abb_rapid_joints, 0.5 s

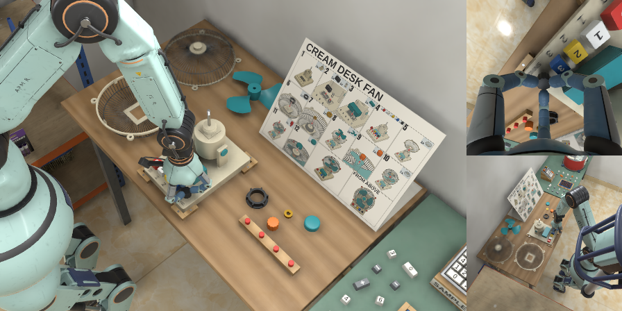R joints 32 33 127 18 13 -62, 302 -207 48, 1 -1 -100, 97 22 1, 19, tips 0 -18 132, 15 8 132, -15 8 132. Torso joints 278. Base. Camera -75 -794 1168, 39 43 -81, 74 -67 0
MoveAbsJ [31.8,33.1,127.1,18.2,13.1,-62.2], vmax, fine, tool0;
g_MoveTo 19.4;
Set_thumb [0.0,-18.5,132.2];
Set_index [15.3,8.5,132.4];
Set_middle [-15.1,8.1,132.0];
Set_torso [278.0];
Set_base [0.0,0.0,0.0];

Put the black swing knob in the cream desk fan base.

MoveAbsJ [31.8,33.4,127.1,18.5,12.9,-62.5], vmax, fine, tool0;
g_MoveTo 16.3;
Set_thumb [0.0,-17.6,132.4];
Set_index [14.8,7.4,132.2];
Set_middle [-14.1,7.8,132.0];
Set_base [0.0,-0.1,0.0];
